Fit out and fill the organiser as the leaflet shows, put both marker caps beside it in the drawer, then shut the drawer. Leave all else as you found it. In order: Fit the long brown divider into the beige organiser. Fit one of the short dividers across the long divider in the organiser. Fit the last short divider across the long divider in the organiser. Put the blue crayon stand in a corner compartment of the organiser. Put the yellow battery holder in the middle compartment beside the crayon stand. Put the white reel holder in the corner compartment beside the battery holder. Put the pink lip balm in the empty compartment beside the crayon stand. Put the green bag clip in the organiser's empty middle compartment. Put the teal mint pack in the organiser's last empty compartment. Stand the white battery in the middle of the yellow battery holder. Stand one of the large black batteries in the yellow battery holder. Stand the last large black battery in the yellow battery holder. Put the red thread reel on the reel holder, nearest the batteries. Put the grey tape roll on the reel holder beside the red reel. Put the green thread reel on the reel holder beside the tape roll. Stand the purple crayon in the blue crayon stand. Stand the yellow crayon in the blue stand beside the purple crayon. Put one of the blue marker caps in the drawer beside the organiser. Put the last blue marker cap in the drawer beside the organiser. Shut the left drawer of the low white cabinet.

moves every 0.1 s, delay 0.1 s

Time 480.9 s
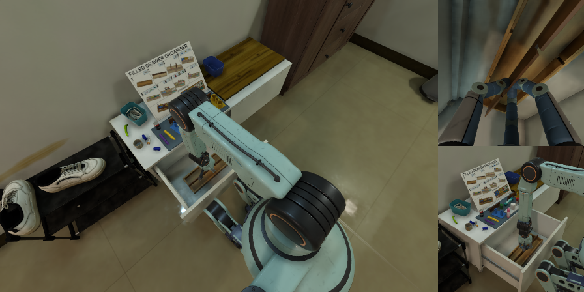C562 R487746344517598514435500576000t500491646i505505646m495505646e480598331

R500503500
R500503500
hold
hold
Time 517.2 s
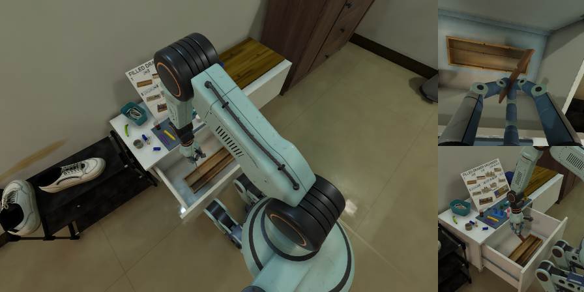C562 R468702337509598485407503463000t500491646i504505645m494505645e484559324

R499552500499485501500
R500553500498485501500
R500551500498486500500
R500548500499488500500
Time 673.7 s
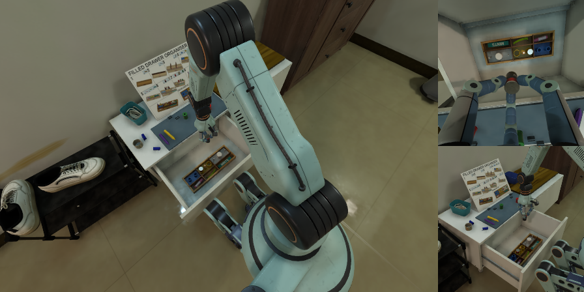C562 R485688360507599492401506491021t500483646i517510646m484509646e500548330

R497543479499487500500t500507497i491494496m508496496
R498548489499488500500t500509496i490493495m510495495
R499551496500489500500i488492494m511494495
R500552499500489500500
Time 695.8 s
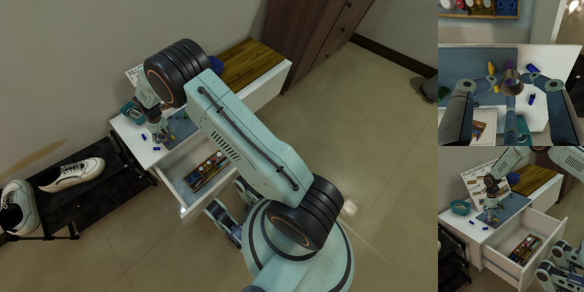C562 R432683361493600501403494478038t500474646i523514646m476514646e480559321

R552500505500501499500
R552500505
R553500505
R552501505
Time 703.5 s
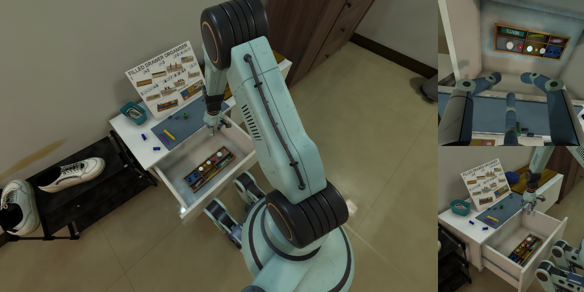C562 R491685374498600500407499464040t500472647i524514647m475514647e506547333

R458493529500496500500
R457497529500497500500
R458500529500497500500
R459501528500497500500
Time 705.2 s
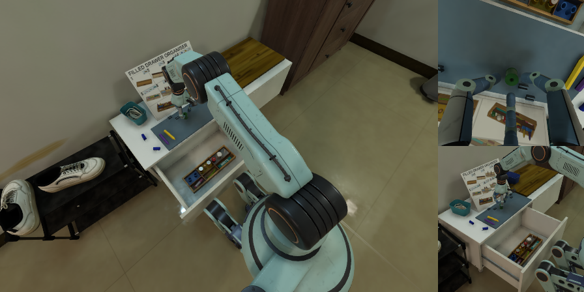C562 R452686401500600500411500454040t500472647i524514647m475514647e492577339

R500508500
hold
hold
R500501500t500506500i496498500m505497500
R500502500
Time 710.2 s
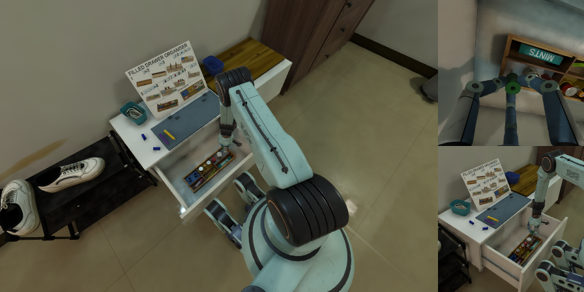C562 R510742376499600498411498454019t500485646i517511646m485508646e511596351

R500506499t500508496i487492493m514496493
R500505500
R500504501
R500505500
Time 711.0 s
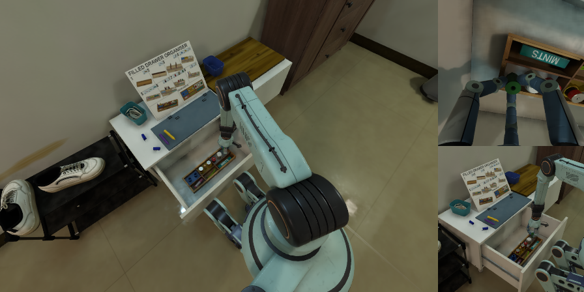C562 R510747376499600498411498454019t500485646i518510646m486509646e512601351

R500505500
R500505500
R500505500
R500505500
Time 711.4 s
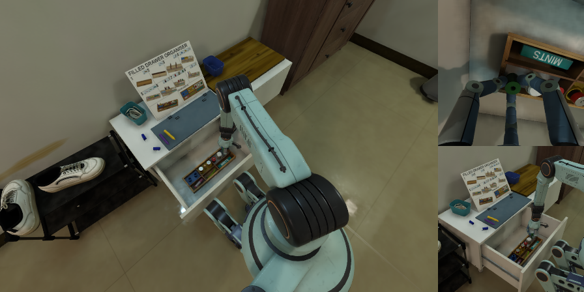C562 R510749376499600498411498454019t500485646i518510646m485509646e512603351

R500504500
hold
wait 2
Rt500504498i493497497m507497497
R500499500t500501500i499500500m501500500
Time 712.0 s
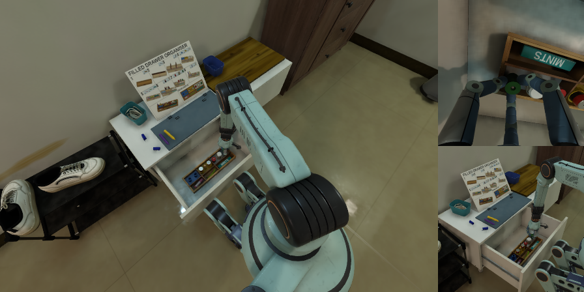C562 R510750376499600498411498454019t500485646i518510646m485509646e512604351

Rt500498500i502501500m498501500
Rt500496500i503502500m497502500
hold
Ri502501500m498501500
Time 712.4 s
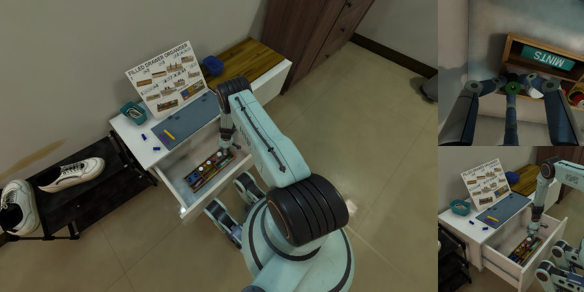C562 R510750376499600498411498454024t500482646i520512646m483510647e512604351

Rt500497500i500499500
Rt500497500i498499500m499501500
Rt500496500i500499500m497501500
Rt500497500i501500500
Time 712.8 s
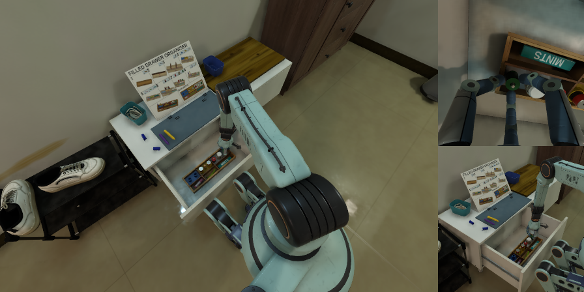C562 R510750376499600498411498454029t500479646i521512646m481511647e512604351

R500498500
R500491500500501500500
R500482500500504500500
R500468501499515500500
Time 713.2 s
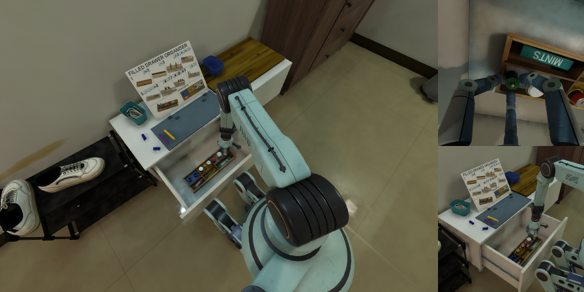C562 R510748376499600498411498455033t500476646i521512646m479512647e512602351

R500455501498526499500
R500450500498533498500
R500449500498536498500
R500448500499537499500
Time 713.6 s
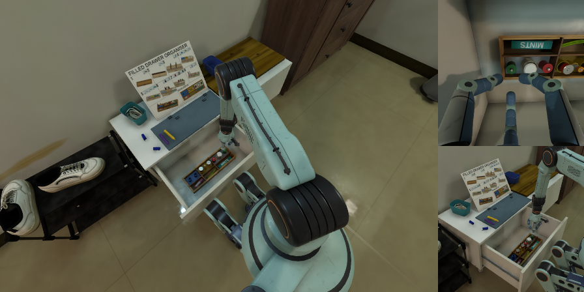C562 R510730376499600497401499488033t500476646i522512647m479512647e511585350

R500447500499537499500
R498451499499536498500
R495453499499536498500
R489459498500534499500
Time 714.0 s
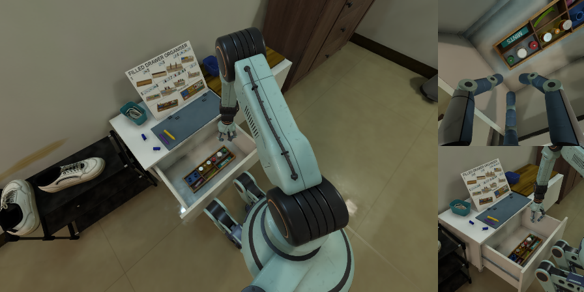C562 R510708376499600497409501542033t500476646i522512647m479512647e512564345

R483466497500532499500
R476473496500531499500
R471478495500530500500
R466482494500529500500
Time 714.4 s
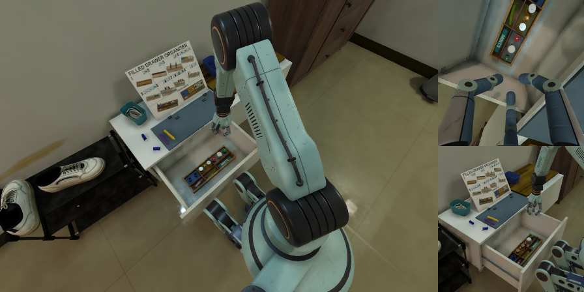C562 R503692374500600498441501580033t500476646i522512647m479512647e510551338

R463486493499528500500
R459490493500528500500
R456493492500528500500
R453496491500527500500
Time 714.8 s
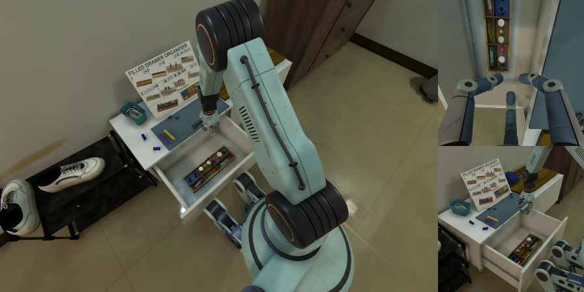C562 R486686371499600499480501598033t500476646i522512647m479512647e503548332

R451498490500526501500
R450499491501527501500
R450500491501527501500
R449501490501527502500
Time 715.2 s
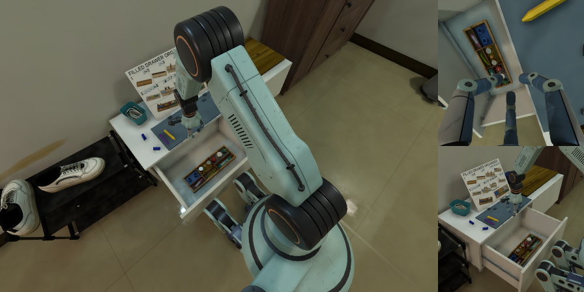C562 R465684368499600500521500598033t500476646i522512647m479512647e494550327

R449501490501528502500
R451502490502528503500
R455502491502525503500
R466504494501519502500
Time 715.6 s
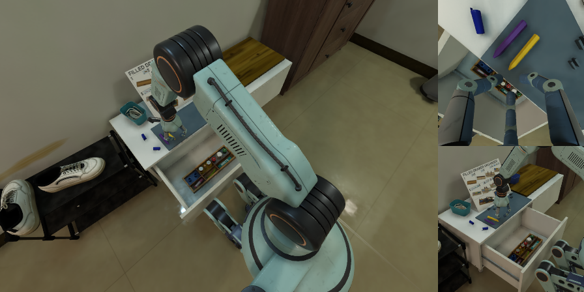C562 R443685363497600503559500581033t500476646i522512647m479512647e485555323

R479505496501512502500
R491503498501505501500
hold
R500500500
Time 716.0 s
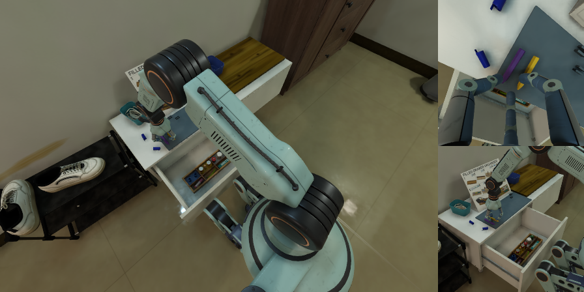C562 R432686362496600505574500568033t500476646i522512647m479512647e480560321

R500501500500500501500
hold
hold
hold
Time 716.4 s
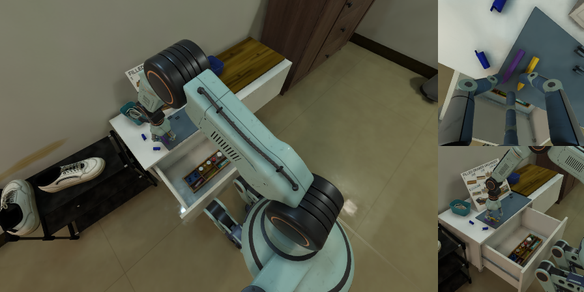C562 R432686361495600505574500568033t500476646i522512647m479512647e480560321

R499506499t500502500i497499499m503498499
R498513498t500505498i493496497m508496497
R499516499t500501499i498499499m503499499
R499514500t500504499i495497499m505497499
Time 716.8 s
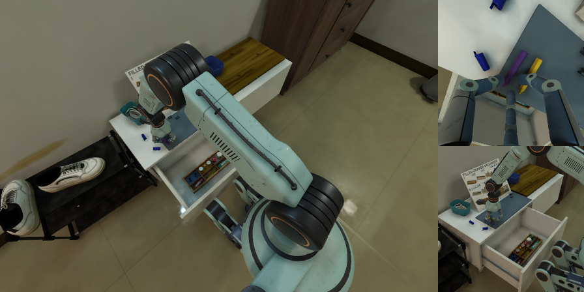C562 R432690361495600505574500568025t500479645i518510645m483510645e479562321

R500508500t500498502i503502502m497502502
hold
Rm496502501
Rt500499500
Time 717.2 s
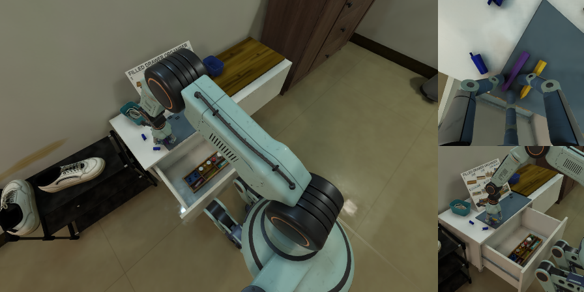C562 R432693361495600505574500568028t500477647i519511646m481511647e478565322

hold
R500501500
R500502500
R499503500
R499503500
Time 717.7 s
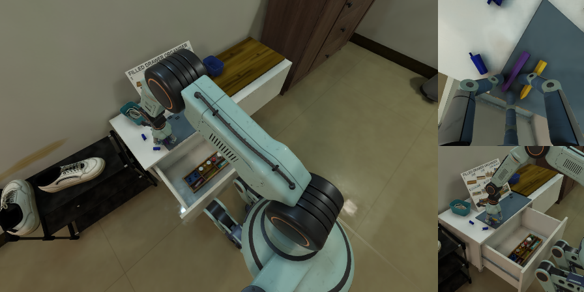C562 R432694361495600505574500568030t500477647i520511647m480511646e478565322

R500503500
R500500500
R500500500
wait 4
R500501499t500505500i496498500m504498501
hold
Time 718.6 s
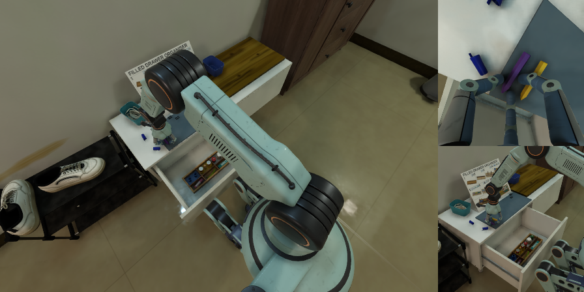C562 R431694361495600505574500568030t500477647i520511647m480511646e478565322

Rt500505500i496497500m504498500
Rt500505500i496497500m505497500
R499501500t500505500i496497500m505497500
Rt500501500i495498500
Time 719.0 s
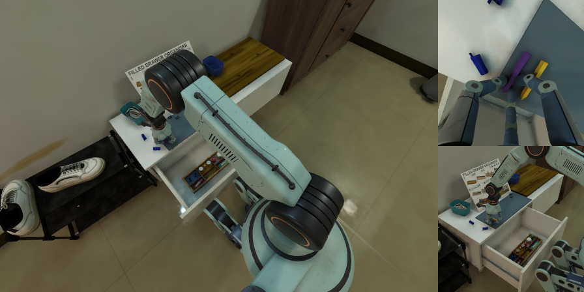C562 R431694361495600505574500568018t500484647i515509647m485509647e478565322

Ri495497500m499500500
Ri494496499m499500499
Rt500500499i494496499
Ri494496499
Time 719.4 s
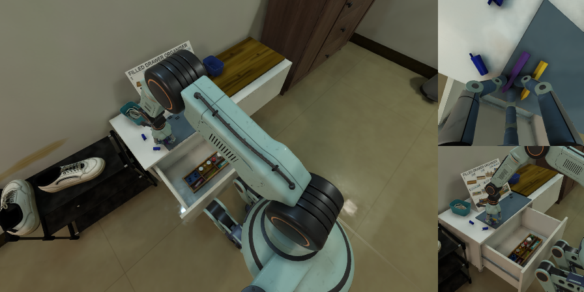C562 R431694361495600505574500568016t500483647i511507648m485509647e478565322

Ri494496499
hold
Rt500504498i495495496m504498498
Rt500507497i493494494m507496497
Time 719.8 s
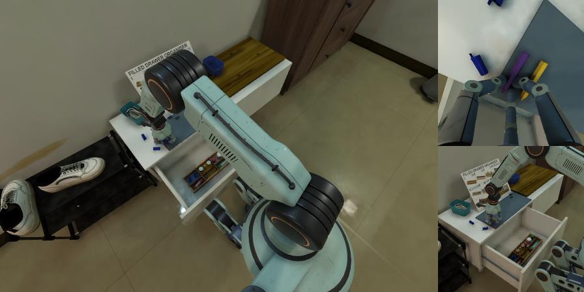C562 R431694361495600505574500568014t500482647i507506648m485508646e478565322

hold
hold
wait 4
R501495499
R505489496
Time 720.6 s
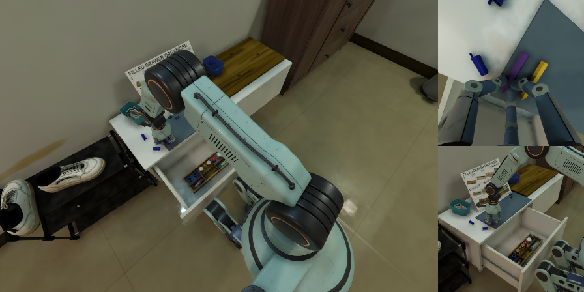C562 R431694361495600505574500568007t500483646i504505645m490506644e478565322

R516490488
R527497481
R524502483
R515504489
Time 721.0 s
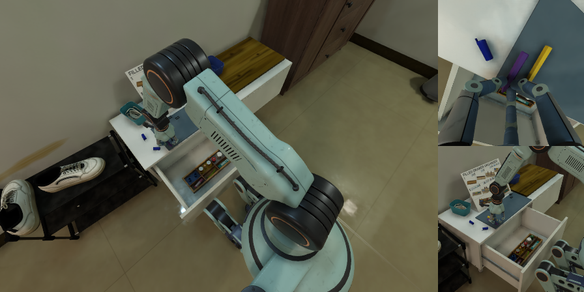C562 R438691356495600505574500568007t500484646i504505645m490506644e481558320

R507503495
hold
hold
hold
hold
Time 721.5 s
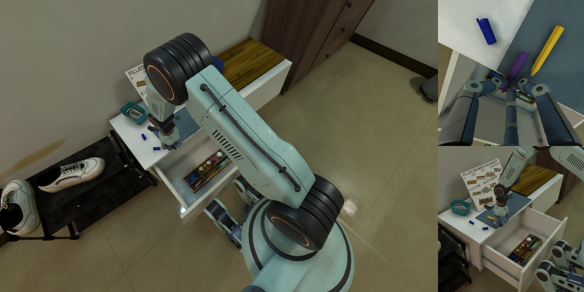C562 R442692353495600505574500568007t500484646i504505645m490506644e481556320

R500501501499502498500
R499503501498504497500
R499505501497504498500
R499506500498503499500
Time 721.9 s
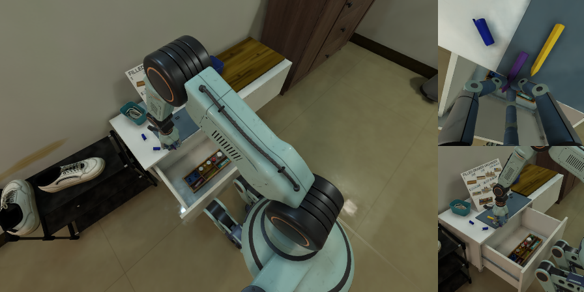C562 R442693353497600503576500565007t500484646i504505645m490506644e481557320

hold
R500501500500501500500
hold
hold
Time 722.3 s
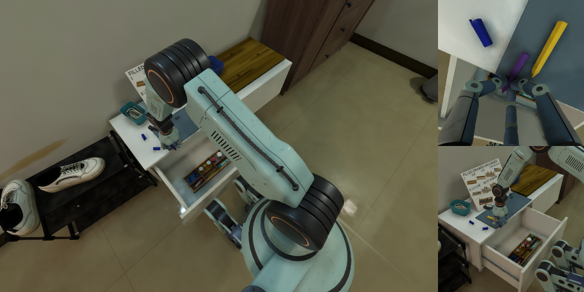C562 R442694353498600502578500563007t500484646i504505645m490506644e480559321

Ri497495498
R500500500t500502499i501498499m499500500
Rt500497500i509502501m494503501
Rt500494501i514505502m491504502
Ri515506502m491504502
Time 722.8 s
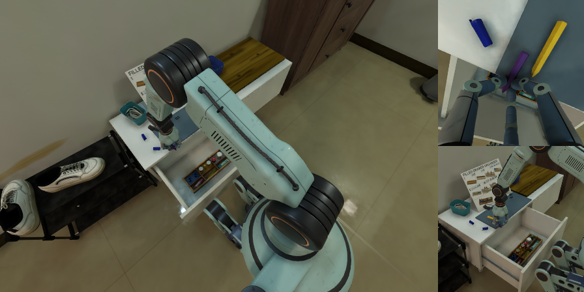C562 R442694353498600502578500563012t500482646i508506645m487508645e480559321

Rm495503501
Ri504502500m498501501
hold
R500499500t500501500i499500500
R501496499501501502500i499499500m501500500
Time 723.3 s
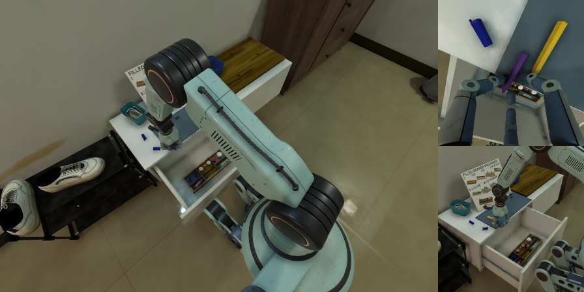C562 R442694353498600502578500563028t500478647i519511646m481511647e480559321

R502493497503504506500
R505493493507508511500
R507496490510511516500
R509499488512513519500
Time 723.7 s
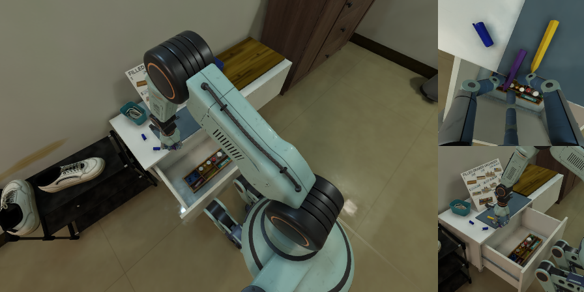C562 R443692352489599508581504558027t500479647i519510646m481511647e482554319

R509500489513513520500
R508501490513512519500
R507503490513511519500
R506505491514510519500
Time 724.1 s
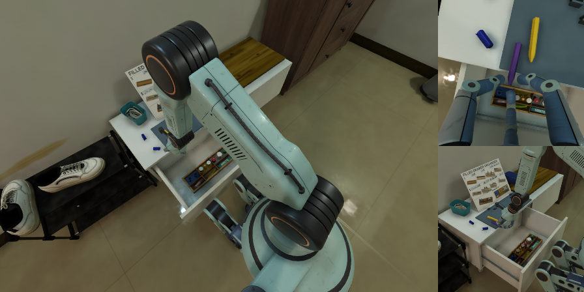C562 R446691348465589530588519544026t500479647i519510646m482511647e483551318

R504507493514509518500
R502510496515508518500
R500512498515507517500
R498509502511504513500
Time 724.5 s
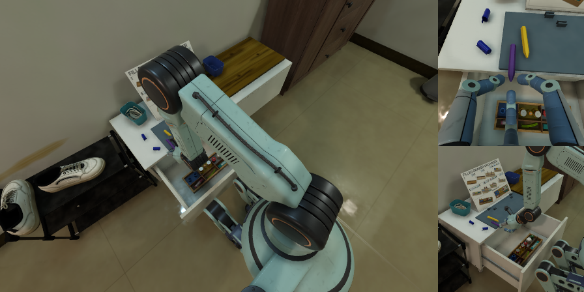C562 R447693345449569552586535537026t500479647i518510646m482511647e476564319

R496506505507502508500
R496503503504501504500
hold
hold
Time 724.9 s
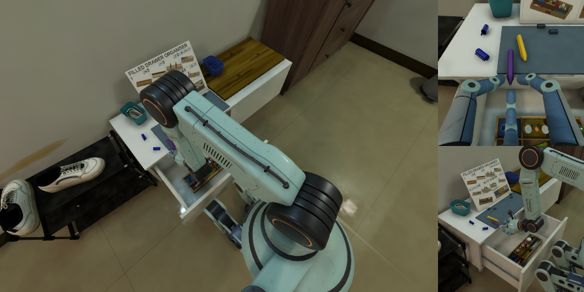C562 R446695346444555562582542538026t500479647i518510646m482511647e472576319

R500501501
hold
R500500500
hold
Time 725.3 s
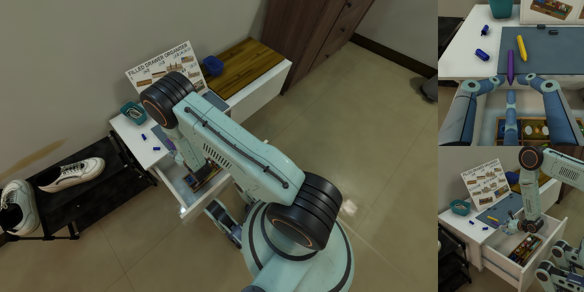C562 R446696347444555562582542538026t500479647i518510646m482511647e472576319

hold
R497500502
R494500505500499500500
R494500506
R495500506
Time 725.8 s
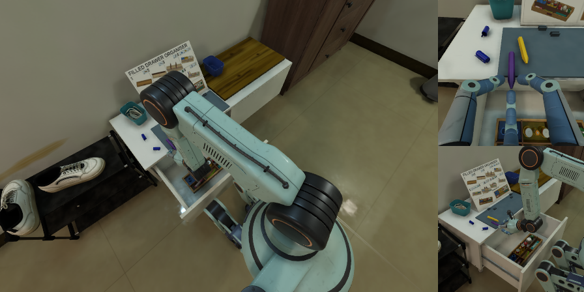C562 R444696348443555562582542539026t500479647i518510646m482511647e472576319

R497500503
R499500501
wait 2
R499500500t500505500i496498500m505497500
hold
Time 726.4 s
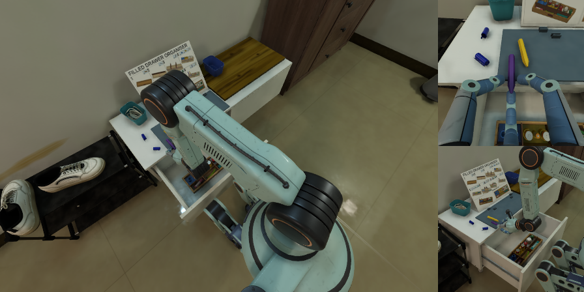C562 R443696349443554562582542539026t500479647i518510646m482511647e472575320

R499500501t500506500i496498500m505497500
Rt500505500i496498500m505497500
R500500500t500505500i496498500m505497500
Rt500505500i496498500m505497500
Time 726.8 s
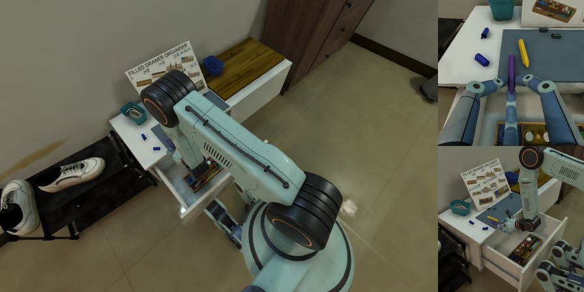C562 R443696349443555562582542539014t500486647i514508646m487508647e472575320

Rt500502499i499499499m502498498
Rt500504497i494497497m506496496
Rt500507495i490495494m510494493
Rt500509495i489494493m512493493
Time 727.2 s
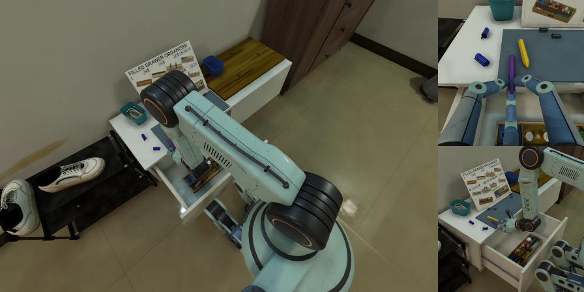C562 R443696349443554562582542539010t500488646i512507646m489506647e472575320

Ri489494494m511494494
Ri490494495
R500499500
R500492500498501499500
R500485499496502498500
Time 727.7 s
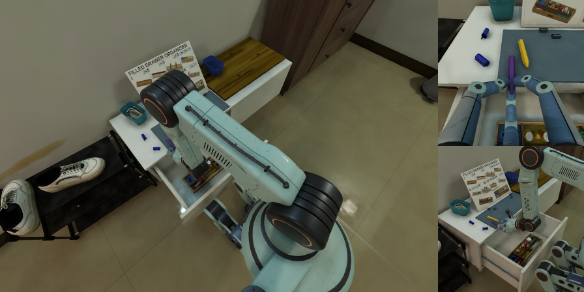C562 R443695349443555561582542539009t500489646i512507646m490506646e472575320

R504483491490505495500
R509484483484508491500
R514489475480509490500
R517495471478510489500
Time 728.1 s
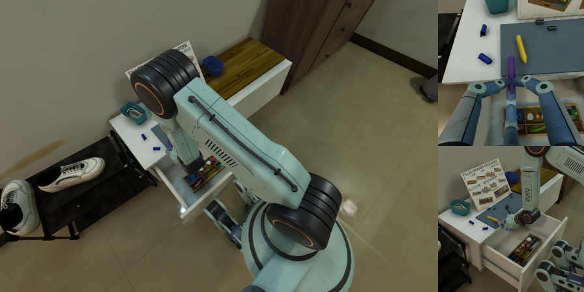C562 R446689344454570555589540524008t500489646i512507646m490506646e475561315

R517501471478511489500
R515505473478512490500
R512511478477513491500
R509518483476515491500
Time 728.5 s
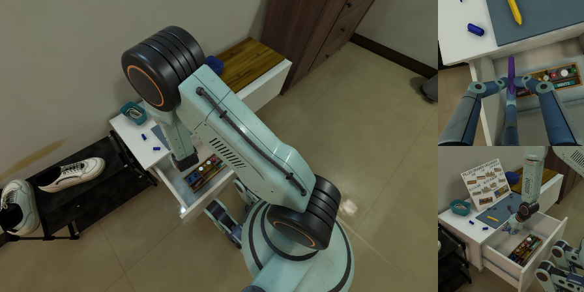C562 R453690331473590535595530497008t500489646i512506646m490506646e479548310

R506525489476517492500
R503530494475519493500
R502534499475519494500
R501537502475520495500
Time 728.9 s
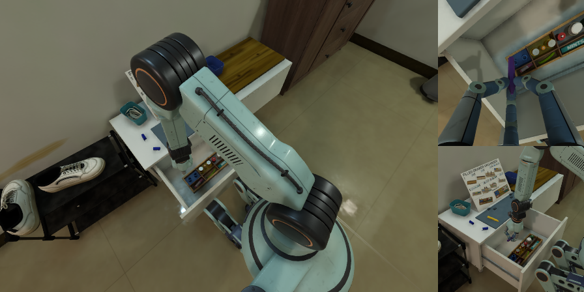C562 R456702326489599505592512464008t500489646i512506646m490506646e479553314

R499538502475520497500
R499538502475520498500
R500537503476519499500
R500535503478516500500
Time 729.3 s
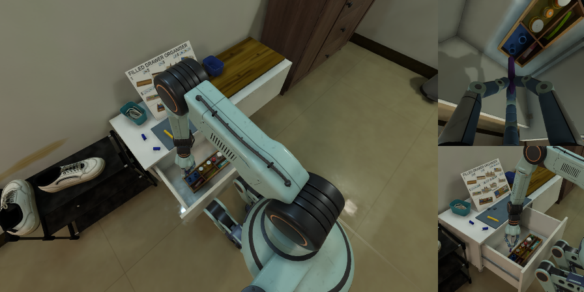C562 R456719326491595470577488438008t500489646i512506646m490506646e479573326

R501529502485511501500t500508497i489494494m509494495
R501521501494505501500
R500511501
R500504500
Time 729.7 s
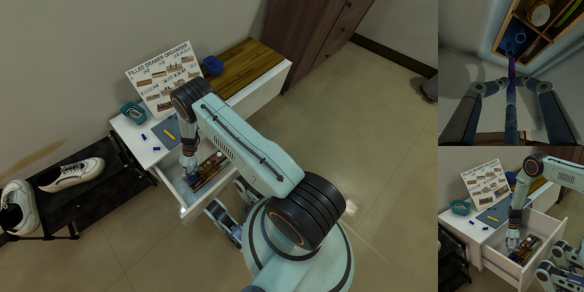C562 R456730326485588455569476431008t500489647i512506646m490506646e482591334

R501501500500500500500
hold
R500500500
hold
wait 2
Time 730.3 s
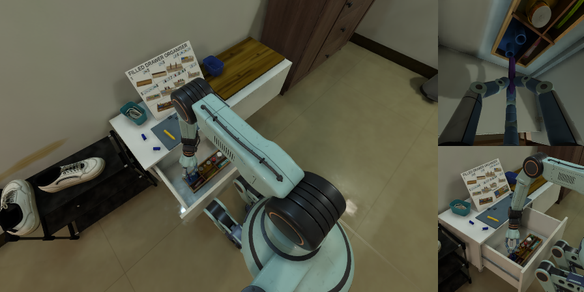C562 R456730326485588455569476431008t500489647i512506646m490506646e482592334

R499501500501500500500
R498502501503500501500
R497503501504500501500
hold
hold
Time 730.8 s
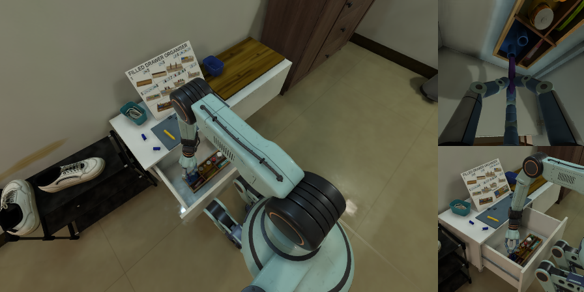C562 R455731326484589458569479430008t500489647i512506646m490506646e482592333

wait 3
R500501500
R500502500
R500503500
R500505500
